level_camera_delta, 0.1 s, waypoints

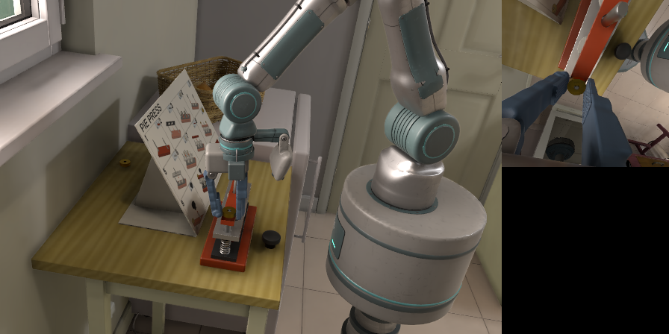R 33 568 854, 10 100 0, 99 -10 4, 28. Base. Camera 710, 5 47 88, 99 -11 0

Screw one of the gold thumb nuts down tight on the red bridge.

R496500492500563501491 B500500500
